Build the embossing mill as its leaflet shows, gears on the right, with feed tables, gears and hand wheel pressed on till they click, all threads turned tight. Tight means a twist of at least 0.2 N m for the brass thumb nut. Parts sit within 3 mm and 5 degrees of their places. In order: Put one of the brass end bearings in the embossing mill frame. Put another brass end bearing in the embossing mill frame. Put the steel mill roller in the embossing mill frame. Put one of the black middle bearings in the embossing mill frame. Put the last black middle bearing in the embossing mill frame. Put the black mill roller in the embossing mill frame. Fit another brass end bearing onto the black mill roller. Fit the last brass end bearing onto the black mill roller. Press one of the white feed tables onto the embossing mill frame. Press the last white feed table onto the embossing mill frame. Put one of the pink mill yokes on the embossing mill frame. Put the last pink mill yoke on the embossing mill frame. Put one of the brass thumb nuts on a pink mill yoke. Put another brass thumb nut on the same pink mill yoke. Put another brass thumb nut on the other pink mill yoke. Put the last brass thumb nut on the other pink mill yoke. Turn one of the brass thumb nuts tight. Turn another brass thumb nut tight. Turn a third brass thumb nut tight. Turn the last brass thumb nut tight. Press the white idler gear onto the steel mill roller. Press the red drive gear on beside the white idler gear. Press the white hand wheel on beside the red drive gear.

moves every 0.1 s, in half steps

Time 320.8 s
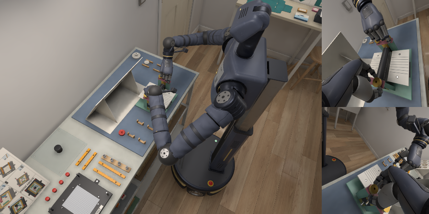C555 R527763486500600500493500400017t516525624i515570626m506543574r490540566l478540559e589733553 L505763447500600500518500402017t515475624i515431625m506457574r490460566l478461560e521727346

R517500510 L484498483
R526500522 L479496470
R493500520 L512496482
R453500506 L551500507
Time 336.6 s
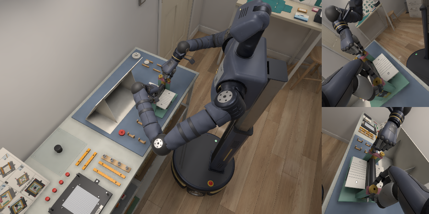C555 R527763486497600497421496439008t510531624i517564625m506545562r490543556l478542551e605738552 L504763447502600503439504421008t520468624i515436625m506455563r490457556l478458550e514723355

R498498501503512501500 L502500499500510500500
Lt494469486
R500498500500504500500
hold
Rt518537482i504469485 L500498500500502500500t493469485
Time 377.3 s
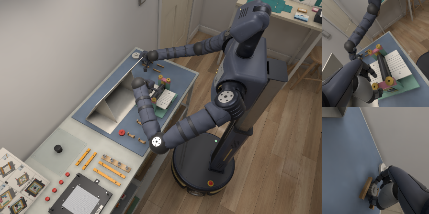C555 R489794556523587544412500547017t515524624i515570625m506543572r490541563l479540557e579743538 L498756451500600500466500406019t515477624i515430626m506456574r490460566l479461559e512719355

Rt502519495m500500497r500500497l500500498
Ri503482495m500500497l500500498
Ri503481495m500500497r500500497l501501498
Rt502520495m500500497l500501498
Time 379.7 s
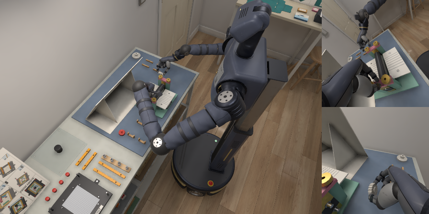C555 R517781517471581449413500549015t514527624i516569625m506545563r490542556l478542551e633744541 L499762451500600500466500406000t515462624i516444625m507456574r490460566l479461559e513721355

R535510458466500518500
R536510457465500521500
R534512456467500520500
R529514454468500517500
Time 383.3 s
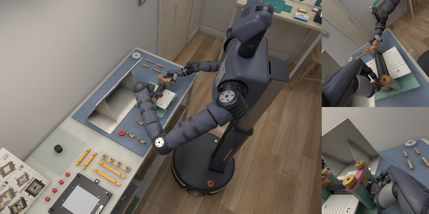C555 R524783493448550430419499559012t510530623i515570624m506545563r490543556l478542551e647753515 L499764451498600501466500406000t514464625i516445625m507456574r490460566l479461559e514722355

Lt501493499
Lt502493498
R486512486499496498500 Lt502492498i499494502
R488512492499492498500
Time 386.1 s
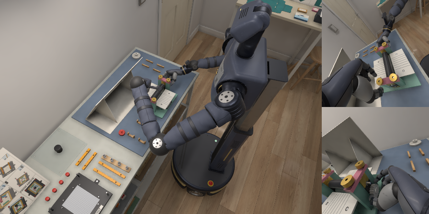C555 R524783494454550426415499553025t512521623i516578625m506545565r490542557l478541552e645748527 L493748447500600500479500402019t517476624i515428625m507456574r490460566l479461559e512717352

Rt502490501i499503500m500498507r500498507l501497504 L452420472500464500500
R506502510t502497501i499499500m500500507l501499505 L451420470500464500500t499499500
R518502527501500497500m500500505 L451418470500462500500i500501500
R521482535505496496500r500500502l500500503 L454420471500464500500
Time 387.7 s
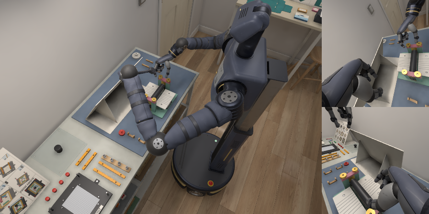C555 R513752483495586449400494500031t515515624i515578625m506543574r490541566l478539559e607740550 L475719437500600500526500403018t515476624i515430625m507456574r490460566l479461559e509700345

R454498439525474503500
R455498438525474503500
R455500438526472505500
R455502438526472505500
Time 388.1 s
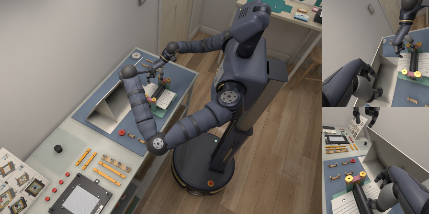C555 R504752471501594465402494479031t515515624i515578625m506543574r490541566l478539559e585742543 L475719437500600500526500403018t515476624i515430625m507456574r490460566l479461559e509700345

R455504438526474507500
R457506436525474509500
R457508436523474510500
R457510437522474511500
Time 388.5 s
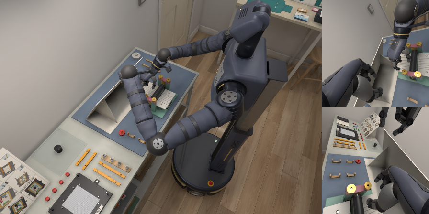C555 R494754458501599483409494459031t515515624i515578625m506543574r490541566l478539559e567740533 L475719436500600500526500403018t515476624i515430625m507456574r490460566l479461559e509700345

R458512439522474513500
R458516439521474515500
R460516439521474515500
R461518440519474516500
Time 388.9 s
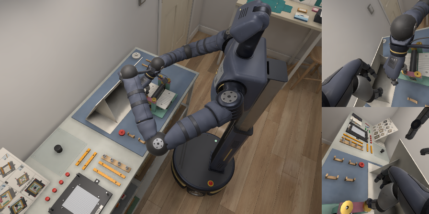C555 R485758445493600499420493441031t515515624i515578625m506543574r490541566l478539559e555737522 L475719437500600500526500403018t515476624i515430625m507456574r490460566l479461559e509700345

R461518440518474518500
R461522442518474518500
R461524442518474518500
R462524444517474521500
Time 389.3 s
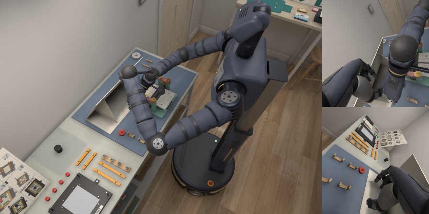C555 R476762433479597510434493425031t515515624i515578625m506543574r490541566l478539559e548734512 L475719436500600500526500403018t515476624i515430625m507456574r490460566l479461559e509700345

R464526443515474522500
R465526445515474520500
R465526445516474519500e476478456
R464526443517472521500e468462459
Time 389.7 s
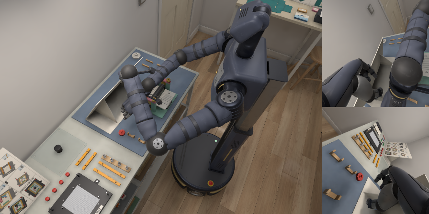C555 R468768421462591517451495413031t515515624i515578625m506543574r490541566l478539559e543730501 L475719436500600500526500403018t515476624i515430625m507456574r490460566l479461559e509700345

R462528444515472522500e466452460
R464532450513474521500e470454458
R468538453513474521500e482472451
R477552464512476519500
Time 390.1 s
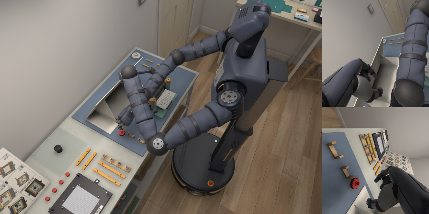C555 R460774412447583518467499406031t515515624i515578625m506543574r490541566l478539559e537721491 L475719436500600500526500403018t515476624i515430625m507456574r490460566l479461559e509700345

R490572480507480517500
R500574494503486512500
R502558499500492506500
R503534501
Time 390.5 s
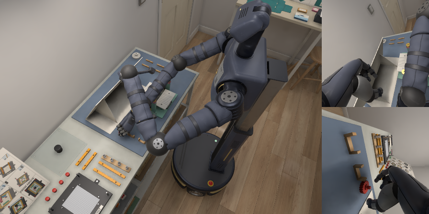C555 R458788409438577515478500403031t515515624i515578625m506543574r490541566l478539559e539726485 L475719437500600500526500403018t515476624i515430625m507456574r490460566l479461559e509700345

hold
hold
hold
R500498500
R499492498
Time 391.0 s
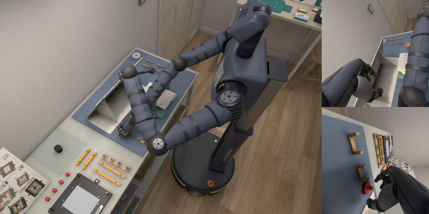C555 R459789409438577514478500403031t515515624i515578625m506543574r490541566l478539559e540727485 L475719436500600500526500403018t515476624i515430625m507456574r490460566l479461559e509700345

R500486496501500502500
hold
hold
R501500502
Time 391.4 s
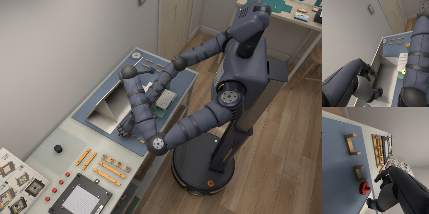C555 R459787408437577515478500403031t515515624i515578625m506543574r490541566l478539559e540726485 L475719436500600500526500403018t515476624i515430625m507456574r490460566l479461559e509700345

hold
R502502499
R503514501
R504528500
R503532503
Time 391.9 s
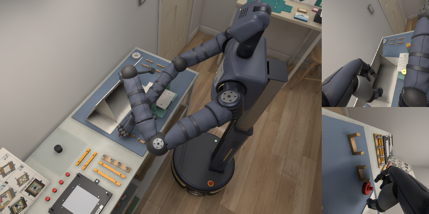C555 R459790409438577515477500403031t515515624i515578625m506543574r490541566l478539559e541727484 L475719436500600500526500403018t515476624i515430625m507456574r490460566l479461559e509700345

R503530501
R501518502
hold
hold
Rt501504500i500496500
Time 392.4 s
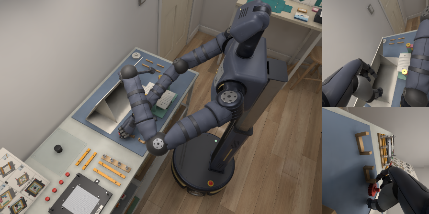C555 R459794409437577515478500403031t515515624i515578625m506543574r490541566l478539559e542729482 L475719436500600500526500403018t515476624i515430625m507456574r490460566l479461559e509700345

Rt501505500i500495500
Rt500505500
Rt500504500i500496500
Rt500504500i500496500
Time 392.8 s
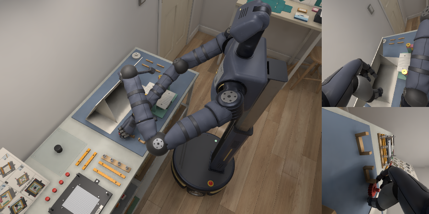C555 R459794409437577515478500403023t515520624i515573625m506543574r490541566l478539559e542729483 L475719436500600500526500403018t515476624i515430625m507456574r490460566l479461559e509700345

Rt500504500i500496500
Rt500504500i500496500
Ri500498500
Rt501510498i501490498m500500498r500500499l501500499
Rt501517495i502483495m500500497r500500497l501500497
Rt501519494i502481494m500500497
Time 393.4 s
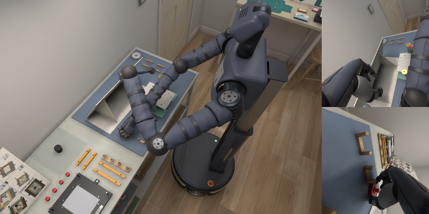C555 R459794409437577515478500403018t515524624i515570625m506543572r490541564l479539558e542729483 L475719436500600500526500403018t515476624i515430625m507456574r490460566l479461559e509700345

Rt501520494i502480494m500500497r500500497l501500497
Ri503481495m500500497r500500497l501500498
Rm500500497l500500498
Rm500500497r500500497l500500498
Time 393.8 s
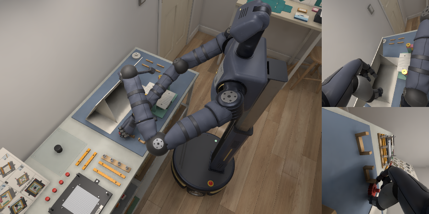C555 R459794409437577515478500403017t515524624i516569625m506543568r490540561l479540555e542729483 L475719436500600500526500403018t515476624i515430625m507456574r490460566l479461559e509700345

R500498500t503525493i503476493m500500497l500500498 Lt500496500i500504500
R500482500498502501500t505538485i505463484m500500497r500501497l500501498 Lt500495500
R503460503497504499500t506543480i507459479m500501498 Lt500495500i500505500
R507430512494510491500t506544480i507458479m500501498l500501499 Lt500496500i500505500
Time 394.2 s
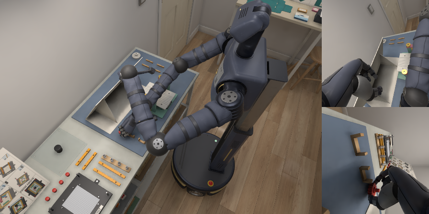C555 R460790409438577515476499403016t514525624i516569625m506544565r490541558l478540552e541729485 L475719436500600500526500403011t515471624i515434625m507456574r490460566l479461559e509700345

R513410523491518484500r500501499l500501499e481472553 Lt500496500i500505500
R519406531488524481500i508458479m500501499r500501499l500501499e482468557 Lt500496500i500505500
R524414538485526478500t506544479m500501499l500501499e481460560 Lt500496500i501505500
R530434546484528476500e488468561 Lt500496500i501505500
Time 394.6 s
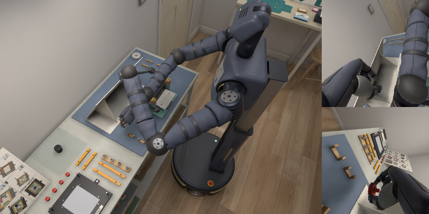C555 R464772415451586516461495408017t515525624i515569625m506545563r490542557l478542551e537722497 L475719436500600500526500403003t515467624i516440626m507456574r490460566l479461559e509700345

R534452553485528478500r500501499 Li500502500
R538466556483528479500 Lt500490497i501510497m500500499r500500499l500500499
R539472558482528477500 Lt500498500i500501500m499500500r500499500l500500501
R539474560482528477500 Lt500493498i501507498m500500499r500500499l500500499
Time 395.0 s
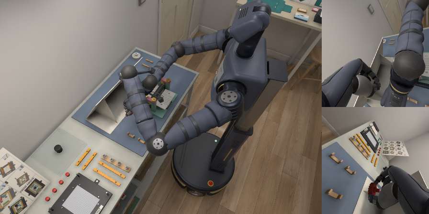C555 R472764426468594513443492419017t515525624i515569625m506545563r490543556l478542551e540722510 L475719436500600500526500403000t515460623i517447624m506456574r490460566l479461559e509700345

R541474559483528479500 Lt501486495i502514494m500500497r500500497l500500498
R541478559481528480500 Lt500502501i500497501m500500501r500500501l501500500
R541478559481526480500e536520552 Lm500500501l500500501
R542480561479526480500 Lt500503501r500500502
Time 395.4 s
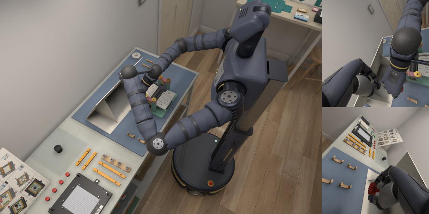C555 R481758439484599504426491433017t515525624i515569625m506545563r490543556l478542551e546725522 L475719436500600500526500403000t515461624i516445625m506456574r490460566l479461559e509700345

R543480563479528480500
R543482564478528483500 L508510503498506501500
R545484562478528483500 L515524509498512501500
R543488563477526486500 L526542517500520500500
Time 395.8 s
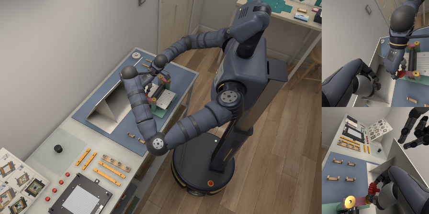C555 R491754451495599490413491451017t515525624i515569625m506545563r490543556l478542551e557728534 L477721437500600500522500402000t515462624i517444626m506456574r490460566l478461559e509701346

R543488564478526487500 L535554522500526500500
R546490565476528488500 L540564525500530500500
R547492563474528489500 L543568526500532500500
R547494563475526491500 L545570527500532500500
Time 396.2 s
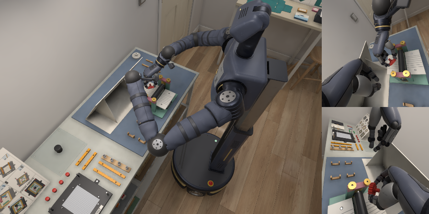C555 R501752464500596472405492471017t515525624i515569625m506545563r490543556l478542551e572731546 L485734442500600500501500400000t515462624i517444626m506456574r490460566l478461559e510708348

R545496564474526493500e590490556 L545570525500532500500
R545498564474526493500 L545570525500534500500
R547500563474526495500 L543570526500534500500
R547502563472526496500 L537570522499528498500
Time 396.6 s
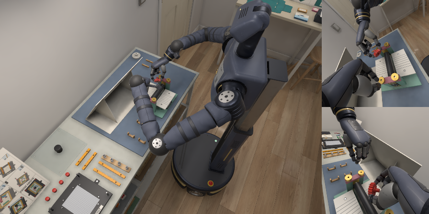C555 R510751477497589455401492492017t515525624i515569625m506545563r490543556l478542551e592728558 L494749448499600500476499403000t515462624i517444626m506456574r490460566l478461559e512716352

R547504563473528498500 L528568517499520498500
R546508561473528498500 L517554510500512500500
R545514557473526498500 L508538503
R542520554474528500500 L502520499
